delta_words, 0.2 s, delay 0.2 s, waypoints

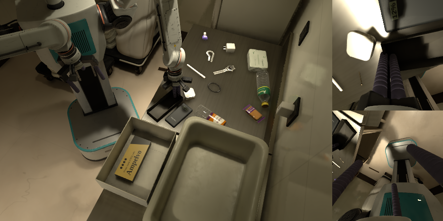R -323 759 648, 16 99 7, -53 14 -84, 116. L 55 980 732, 9 99 -8, -70 0 -72, 9. Camera 1001, 0 84 54, 100 0 0

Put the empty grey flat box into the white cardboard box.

R away 1 L up 20 ccw 1 close 9
